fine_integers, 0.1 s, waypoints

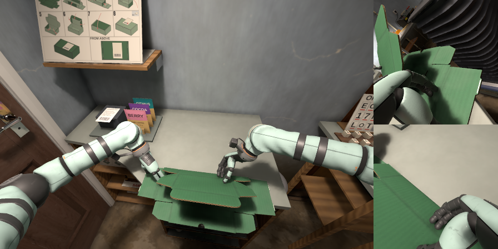R 449 -66 865, -64 36 -68, 76 23 -60, 36, tips 13 11 104, 18 61 105, 4 59 104. L 443 192 814, 0 -1 -100, 50 87 -1, 66, tips 13 1 104, 18 -77 105, 4 -78 105. Base. Head 8 34. Camera 148 11 1368, 74 11 -66, 14 -99 -2
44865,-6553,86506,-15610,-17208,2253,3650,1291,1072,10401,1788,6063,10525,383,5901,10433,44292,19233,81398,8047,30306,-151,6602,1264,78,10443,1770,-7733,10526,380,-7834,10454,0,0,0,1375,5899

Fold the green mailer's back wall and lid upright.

45036,-6334,84525,-15728,-17149,2517,0,1477,4258,9593,1686,4212,10004,408,5113,10216,44224,19311,80026,7992,30453,-278,5069,1249,-761,10538,1767,-7368,10616,379,-7616,10546,-15,-55,0,1273,5980
